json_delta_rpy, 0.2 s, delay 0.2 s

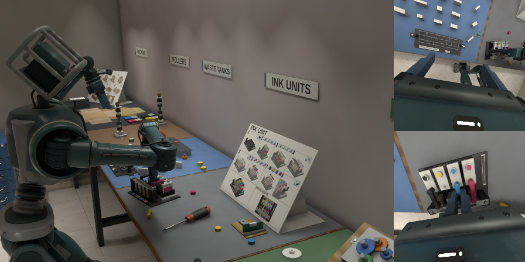R 404 19 73, 2 1 -100, 24 -97 0, 9. L 316 387 318, 32 -16 -93, -2 -99 16, 110. Base. Camera -49 -1510 703, 38 89 -27, 92 -40 -4

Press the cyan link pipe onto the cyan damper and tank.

{"right": {"position": {"x": 0.7, "y": 0.5, "z": -0.4}, "rotation": {"roll": -0.1, "pitch": 0.2, "yaw": 0.1}, "grip": 0.17}}
